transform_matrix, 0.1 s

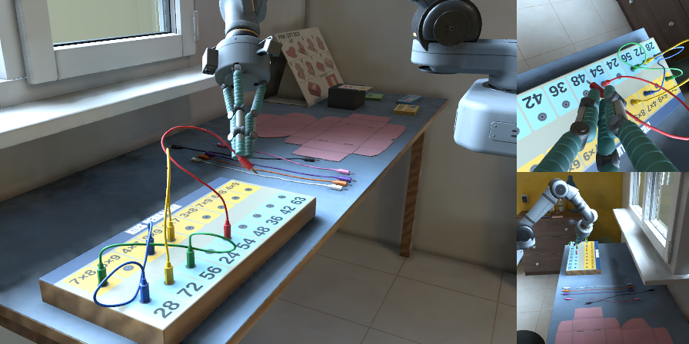R 468 340 169, -32 56 -77, -21 75 63, 8. Camera 58 1030 430, 45 -82 -35, -88 -48 0
matrix: -0.926 -0.208 -0.315 0.468 -0.358 0.748 0.558 0.340 0.120 0.630 -0.767 0.169; gripper: 0.008

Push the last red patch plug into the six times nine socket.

matrix: -0.937 -0.307 -0.166 0.486 -0.335 0.657 0.675 0.404 -0.098 0.688 -0.719 0.184; gripper: 0.000
